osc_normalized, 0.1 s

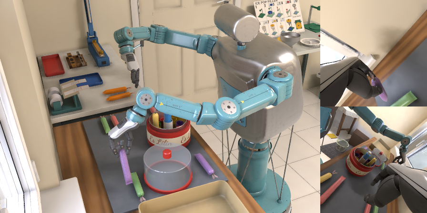R 569 -187 209, 1 0 -100, 12 99 0, 16, tips 15 25 124, 16 69 126, 6 44 74. L 766 216 159, 1 12 -99, -100 5 0, 10, tips 15 -29 125, 15 -64 126, 7 -44 69. Base. Camera 1002 1188 928, -32 -80 -51, -92 40 -4

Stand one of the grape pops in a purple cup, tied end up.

[0.000, 0.000, 0.000, 0.000, 0.000, 0.000, 0.66, 0.000, 0.000, 0.000, 0.000, 0.000, 0.000, 0.000, 0.000, 0.000, -0.066, -0.079, 0.102, -0.055, -0.005, 0.001, 1.00, 0.000, 0.000, 0.000, 0.000, 0.000, 0.000, 0.000, 0.000, 0.000, 0.000, 0.000, 0.000]
